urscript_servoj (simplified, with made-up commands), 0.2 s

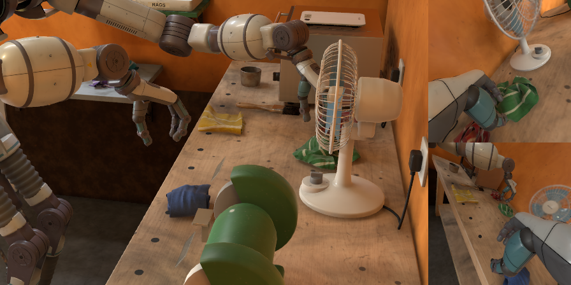R joints 95 79 -82 132 64 -46 26, 572 -248 992, 6 5 -100, 82 57 8, 50, tips 22 23 153, 30 93 155, 6 93 154. L joints 85 21 -50 66 52 -66 2, 947 70 940, 0 0 -100, -86 51 0, 33, tips 21 -31 153, 30 -85 155, 6 -85 155. Torso joints 478. Base. Camera 956 -1598 1614, -16 89 -42, 98 18 1
right: servoj([1.6531, 1.3739, -1.4264, 2.2995, 1.1219, -0.8006, 0.4486])
right: rq_move(149)
right: set_thumb([0.022, 0.023, 0.153])
right: set_index([0.030, 0.093, 0.155])
right: set_middle([0.006, 0.093, 0.154])
left: servoj([1.4774, 0.3593, -0.8726, 1.1598, 0.9117, -1.1458, 0.0298])
left: rq_move(184)
left: set_thumb([0.021, -0.031, 0.153])
left: set_index([0.030, -0.085, 0.155])
left: set_middle([0.006, -0.085, 0.155])
set_torso([0.478])
set_base([0.000, 0.000, 0.0000])

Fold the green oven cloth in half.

right: set_index([0.030, 0.093, 0.154])
left: servoj([1.4726, 0.3520, -0.8741, 1.1458, 0.9082, -1.1343, 0.0236])
set_base([0.000, 0.000, -0.0001])
